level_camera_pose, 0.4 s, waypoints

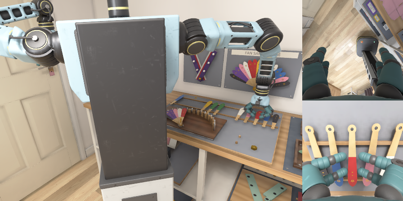R 538 514 897, 0 100 0, -81 0 59, 20, tips 19 -18 109, 19 18 109, -19 18 109, -19 -18 109. L -447 157 874, 0 100 0, 99 0 16, 112, tips 19 66 131, 19 -66 131, -19 -66 131, -19 66 131. Base. Camera 1322, -2 40 92, 100 5 0
R634628474500600500419500559020t500500500i500500500m500500500r500500500 L388539469500600500599500516112t500500500i500500500m500500500r500500500 B500500500

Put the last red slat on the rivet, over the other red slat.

R635633474499600500420499560015t500505500i500495500m500495500r500505500
